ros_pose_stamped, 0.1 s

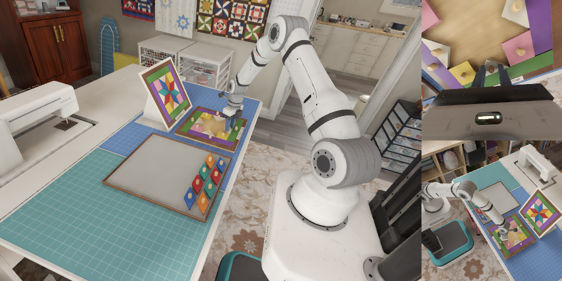R 408 -490 37, 0 0 -100, -37 -93 0, 28. Base. Camera 270 488 662, 18 -78 -59, -94 -31 12
pose: {position: {x: 0.4083, y: -0.4901, z: 0.0367}, orientation: {x: -0.982, y: 0.188, z: -0.002, w: 0.000}}
gripper: {position: 0.0284}
base: {forward: 0.0000, left: 0.0000, turn_left: 0.000}

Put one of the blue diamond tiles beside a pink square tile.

pose: {position: {x: 0.4083, y: -0.4901, z: 0.0376}, orientation: {x: -0.982, y: 0.188, z: -0.002, w: 0.000}}
base: {forward: -0.0001, left: 0.0000, turn_left: 0.000}
